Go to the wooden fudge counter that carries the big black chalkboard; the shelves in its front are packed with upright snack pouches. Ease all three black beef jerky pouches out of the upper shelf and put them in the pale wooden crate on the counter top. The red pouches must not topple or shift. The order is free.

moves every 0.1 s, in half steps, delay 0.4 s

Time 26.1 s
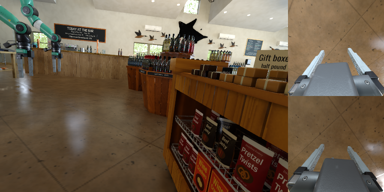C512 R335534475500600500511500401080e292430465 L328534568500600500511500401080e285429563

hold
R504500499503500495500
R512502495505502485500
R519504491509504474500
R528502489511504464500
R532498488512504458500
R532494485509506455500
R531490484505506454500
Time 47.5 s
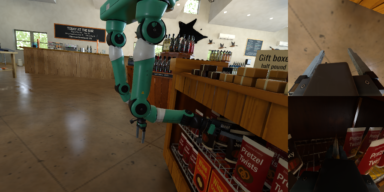C512 R613570409594521473473500404019e495546413 L504650529500600500548500413080e467545509

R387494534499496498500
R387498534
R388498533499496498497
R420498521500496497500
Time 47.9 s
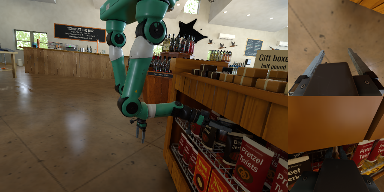C512 R596564414594521473472500404019e483543405 L504650529500600500548500413080e467545509

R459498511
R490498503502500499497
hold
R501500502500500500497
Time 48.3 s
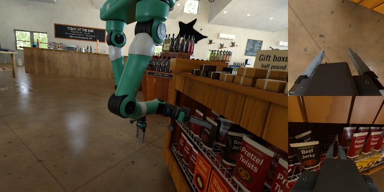C512 R577564419595521476475500403014e483539387 L504650529500600500548500413080e467545509

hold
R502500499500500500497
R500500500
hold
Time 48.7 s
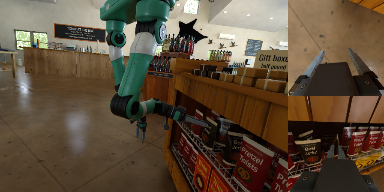C512 R576564420595521476475500403006e484539386 L504650529500600500548500413080e467545509

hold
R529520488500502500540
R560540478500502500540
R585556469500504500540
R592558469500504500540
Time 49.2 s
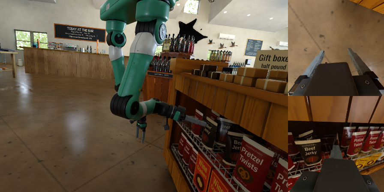C512 R576564420595521476475500403000e484539386 L504650529500600500548500413080e467545509

R593550470500502500540
R590538470500502500527
R584524472
R578516475501500502497
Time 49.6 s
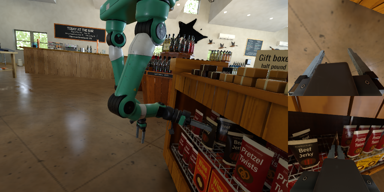C512 R584569417594521475474500403015e480541396 L504650529500600500549500413080e467545509

R574510479
R567506479
R545502488500500500497
hold
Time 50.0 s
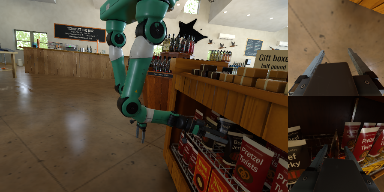C512 R602577411594520473472500404056e490545410 L504650529500600500548500413080e467545509

R504502499498500501497
hold
R500500500500500500497
hold
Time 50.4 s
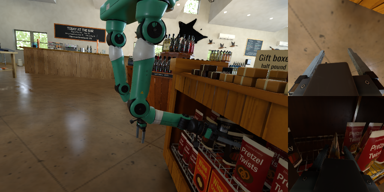C512 R612578408594520473473500404050e497546413 L504650529500600500548500413080e467545509

R500500500500500500497
hold
R500500500500500500497
R500500500
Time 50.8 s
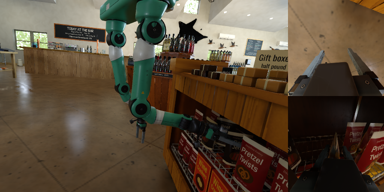C512 R612578408594521473473500404044e497546413 L504650529500600500548500413080e467545509

R500500500500500500497
hold
R500500500500500500497
hold
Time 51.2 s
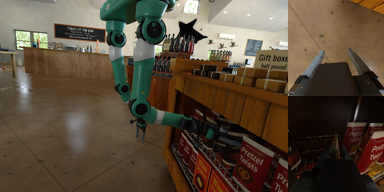C512 R612578408594521473473500404038e497546413 L504650529500600500548500413080e467545509

R500500500500500500497
hold
R500500500500500500497
hold
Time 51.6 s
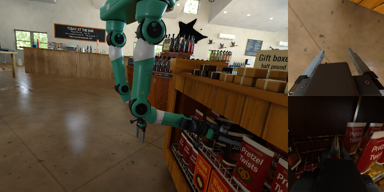C512 R612578408594521473473500404032e497546413 L504650529500600500548500413080e467545509

R500500500500500500497
hold
R500500500500500500497
R500500500500500500497
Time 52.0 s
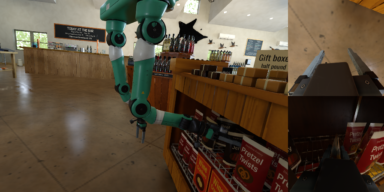C512 R612578408594521473473500404028e497546413 L504650529500600500548500413080e467545509

R500500500500500500497
R500500500500500500497
R500498500500500500497
R500498500500500500497
R500500500500500500497
R500500500500500500497
R500500500500500500497
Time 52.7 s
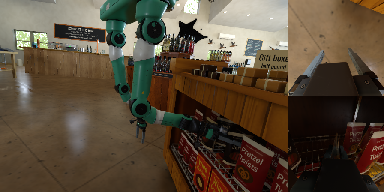C512 R612578408594521473473500404023e497546413 L504650529500600500548500413080e467545509

R500500500500500500497
R500500500500500500497
R500496500
R498482501500500500497
R498464501
R497452503500500500497
R497448503
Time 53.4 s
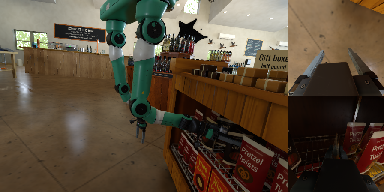C512 R612578408594521473473500404020e497546413 L504650529500600500548500413080e467545509

R498462501
R500480500500500500497
hold
hold
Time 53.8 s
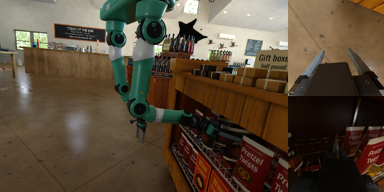C512 R612571408594521473473500404020e495546413 L504650529500600500548500413080e467545509

hold
R468494509
R433490518
R396490529
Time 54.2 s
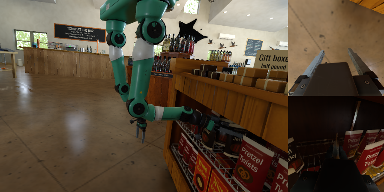C512 R612568408594521473473500404019e494546413 L504650529500600500548500413080e467545509

R378492533500498497500
R375494536500496497500
R377494535
R388496533499496498500
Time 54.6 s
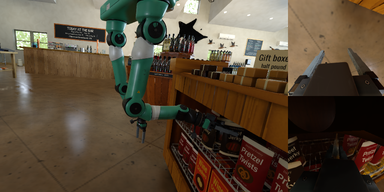C512 R602567411594522473473500404019e487545409 L504650529500600500549500413080e467545509

R401498530499496498500
R410496530499494498500
R417488545500488500500
R423480564501482502500
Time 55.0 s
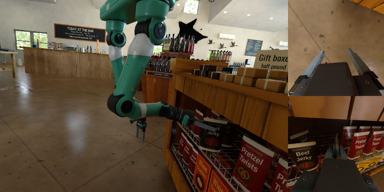C512 R580567417595521475475500403019e480539391 L504650529500600500548500413080e467545509

R427472587501474504500
R430468605501468507500
R433460618499462508500
R438454624500460506500
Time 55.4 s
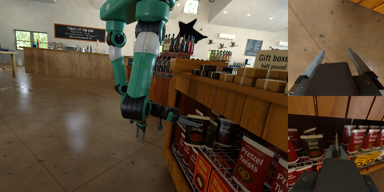C512 R565565425596521482481500402019e500538379 L504650529500600500548500413080e467545509

R444446625500462503500
R450438625502464499500
R455430623502466496500
R461426620503468495500
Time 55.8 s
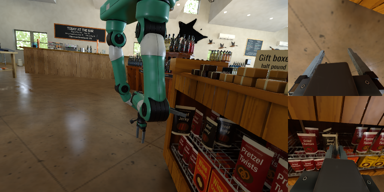C512 R553558444597525502503500400019e513540387 L504650529500600500548500413080e467545509

R464422618503470495500
R466420614503470495500
R466418614502472496500
R467416612502472496500
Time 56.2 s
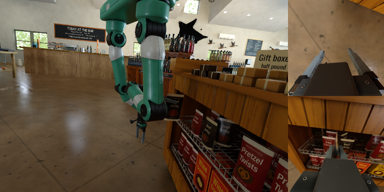C512 R546548463595525520521500402019e511544396 L504650529500600500548500413080e467545509

R470414613503472497500
R473412610503472497500
R478412609504474499500
R482412611504474499500
